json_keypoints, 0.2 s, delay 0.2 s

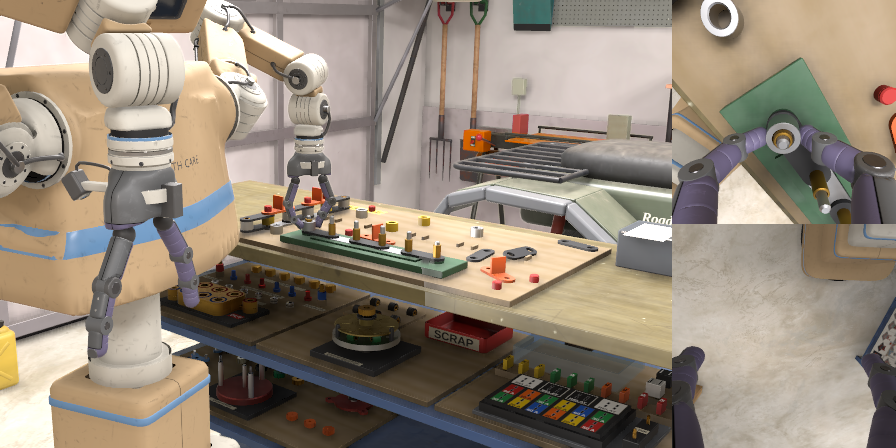R 309 -355 187, 0 0 -100, 0 100 0, 126, tips 0 -74 146, 0 74 147. L 42 554 56, 0 0 -100, 71 71 0, 22, tips 0 19 146, 0 -20 146. Base. Camera 787 -984 469, -39 89 -24, 91 41 1
{"right": {"points": [308.8, -354.6, 307.5, 308.7, -427.6, 187.5, 308.7, -281.5, 187.5], "thumb": [0.0, -74.4, 146.1], "index": [0.0, 73.6, 146.7]}, "left": {"points": [41.5, 553.2, 176.1, 56.7, 568.4, 56.2, 26.9, 538.8, 56.0], "thumb": [0.0, 18.9, 146.0], "index": [0.0, -19.6, 146.2]}, "base": [0.0, 0.0, 0.000]}

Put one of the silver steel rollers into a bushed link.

{"right": {"points": [308.5, -354.6, 307.7, 308.4, -427.7, 187.7, 308.5, -281.6, 187.7]}, "left": {"points": [41.4, 553.3, 173.1, 52.5, 561.7, 53.1, 33.4, 542.6, 53.0], "thumb": [0.0, 9.1, 142.2], "index": [0.0, -6.0, 141.6]}, "base": [-0.1, 0.0, 0.000]}
